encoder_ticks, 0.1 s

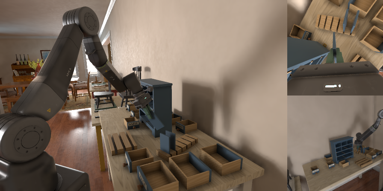R joints -86 46 86 -34 46 120, 246 548 950, 41 9 -91, -15 -98 -16, 7. Torso joints 488. Base. Camera 533 -231 1252, -38 90 -21, 93 38 -4
1074,2569,3028,1660,2570,3410,7,488,0,0,2048

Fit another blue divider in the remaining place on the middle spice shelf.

972,2576,3096,1412,2591,3610,0,488,0,0,2048
